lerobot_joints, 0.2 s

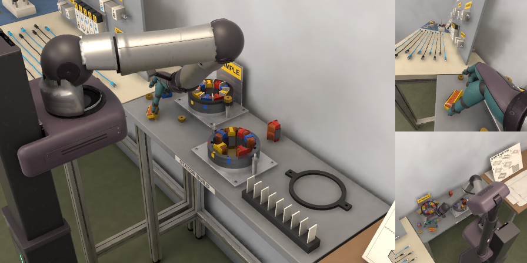R joints 23 90 47 96 -142 -14 72, 429 304 920, -30 42 -86, 47 85 25, 70, tips 15 -13 123, 15 101 125, 6 44 74, -10 40 66, -21 39 59. Torso joints 882. Base. Camera -268 -969 1806, 46 67 -58, 81 -58 -2
{"j1.pos": 22.6, "j2.pos": 89.7, "j3.pos": 47.4, "j4.pos": 95.9, "j5.pos": -141.8, "j6.pos": -14.0, "j7.pos": 71.7, "grip.pos": 73, "thumb_x.pos": 14.8, "thumb_y.pos": -12.5, "thumb_z.pos": 122.9, "index_x.pos": 15.0, "index_y.pos": 101.2, "index_z.pos": 125.1, "middle_x.pos": 5.9, "middle_y.pos": 43.6, "middle_z.pos": 74.3, "ring_x.pos": -9.7, "ring_y.pos": 40.0, "ring_z.pos": 65.8, "little_x.pos": -21.1, "little_y.pos": 38.7, "little_z.pos": 59.3, "t1.pos": 881.8, "forward.pos": 0.0, "left.pos": 0.0, "turn_left.pos": 0.0}

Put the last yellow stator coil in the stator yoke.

{"j1.pos": 20.9, "j2.pos": 88.4, "j3.pos": 46.1, "j4.pos": 95.2, "j5.pos": -140.6, "j6.pos": -15.6, "j7.pos": 67.8, "grip.pos": 57, "thumb_x.pos": 14.8, "thumb_y.pos": -0.6, "thumb_z.pos": 123.9, "index_x.pos": 15.0, "index_y.pos": 90.2, "index_z.pos": 125.1, "middle_x.pos": 5.9, "middle_y.pos": 43.4, "middle_z.pos": 74.9, "ring_x.pos": -9.8, "ring_y.pos": 40.1, "ring_z.pos": 65.2, "little_x.pos": -20.8, "little_y.pos": 38.6, "little_z.pos": 58.7, "t1.pos": 883.7, "forward.pos": 0.0, "left.pos": 0.0, "turn_left.pos": 0.0}
